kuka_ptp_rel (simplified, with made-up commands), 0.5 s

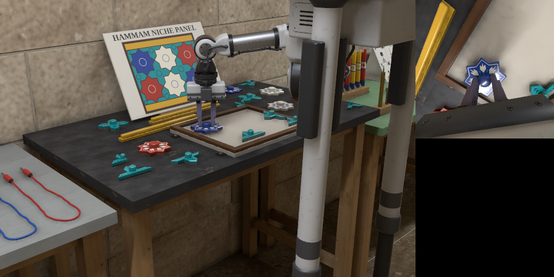R joints 66 97 -94 118 -85 83 -89, 671 -54 41, 0 0 -100, -64 -77 0, 27. Torso joints 618. Base. Camera -408 869 504, 71 -61 -34, -66 -75 -2

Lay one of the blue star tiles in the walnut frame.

PTP_REL {A1 0.01, A2 -0.06, A3 -0.19, A4 -0.04, A5 -0.10, A6 -0.07, A7 -0.08}
GRIP(38.1)
